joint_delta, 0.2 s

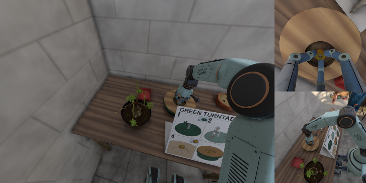R joints -5 29 88 -1 53 -98, 525 44 79, 0 0 -100, -24 97 0, 22, tips 0 -19 146, 17 10 146, -14 11 146. Torso joints 198. Base. Camera 53 231 644, 64 17 -75, 26 -96 0

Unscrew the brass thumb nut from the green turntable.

R500498503498498222485t500522488i473480480m522482484 B500500500
